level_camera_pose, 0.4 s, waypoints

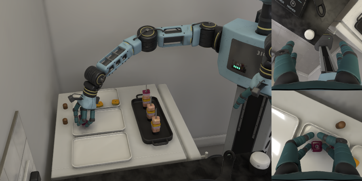R -246 801 950, -33 91 -23, -57 0 82, 5, tips 19 -13 128, 19 8 127, -19 22 130, -19 -22 130. L 378 554 699, 0 100 0, -71 0 70, 112, tips 19 66 131, 19 -66 131, -19 -66 131, -19 66 131. Base. Camera 837, -1 56 83, 100 1 0
R438700487467591477443500582005t500500500i500500500m500500500r500500500 L594638425500600500429500570112t500500500i500500500m500500500r500500500 B500500500

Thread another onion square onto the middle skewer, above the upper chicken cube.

R461682491464591481454500589005i500500499m500485495r500515496 L595638425500600500429500570112
